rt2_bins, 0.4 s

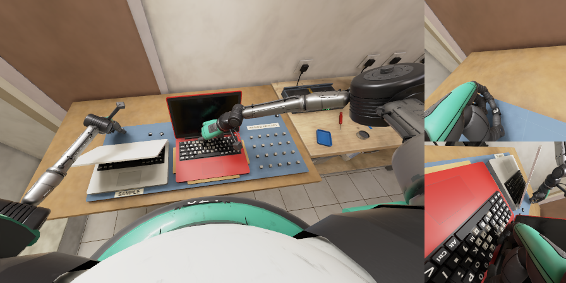R 448 -48 889, 34 -10 -93, -6 99 -12, 27, tips 17 18 107, 16 75 107, 6 44 74, -10 40 66, -22 39 60. L 557 394 876, 17 -15 -97, -68 -73 -1, 5, tips 18 -32 106, 18 -60 109, 6 -44 65, -10 -41 58, -21 -41 52. Base. Head -7 58. Camera 72 -7 1465, 53 -6 -85, -11 -99 0

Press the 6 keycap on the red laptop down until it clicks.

0 128 128 115 128 128 128 181 128 128 128 128 128 128 128 128 128 128 128 128 128 128 128 108 79 150 128 128 153 255 128 128 128 128 128 128 128 128 128 127 127 127 128 128 128 128 128 128 128 128
